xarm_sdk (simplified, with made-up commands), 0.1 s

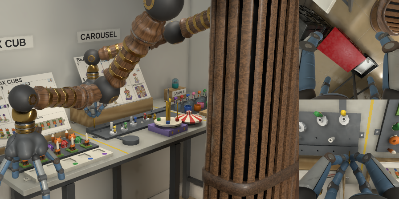R 791 59 898, 1 0 -100, 63 77 0, 11, tips 0 -16 179, 16 0 179, 0 15 179, -15 0 179. L 249 654 900, 0 0 -100, 0 -100 0, 195, tips 0 110 179, 110 0 179, 0 -110 179, -110 0 179. Base. Camera -886 1140 1487, 73 -63 -25, -65 -76 0
right.set_servo_cartesian([790.6, 59.4, 897.6, 180.0, 0.3, 140.7])
right.set_gripper_position(50)
right.move_thumb(0.0, -15.8, 178.7)
right.move_index(15.7, -0.4, 179.1)
right.move_middle(0.4, 15.2, 179.2)
right.move_ring(-15.1, -0.4, 179.3)
left.set_servo_cartesian([249.1, 653.7, 899.9, -180.0, 0.1, 0.0])
left.set_gripper_position(850)
left.move_thumb(0.0, 109.7, 178.8)
left.move_index(109.8, 0.0, 178.8)
left.move_middle(0.0, -109.8, 178.8)
left.move_ring(-109.8, 0.0, 178.8)
base.move(0.0, 0.0, 0.0)

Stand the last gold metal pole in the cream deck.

right.set_servo_cartesian([790.6, 59.4, 897.7, 179.9, 0.3, 140.7])
right.set_gripper_position(0)
right.move_thumb(0.0, -10.8, 178.7)
right.move_index(10.7, -0.4, 179.1)
right.move_middle(0.3, 9.2, 179.2)
right.move_ring(-9.1, -0.4, 179.3)
left.set_servo_cartesian([249.0, 653.5, 900.0, -179.9, 0.1, 0.0])
base.move(-0.1, 0.0, 0.0)
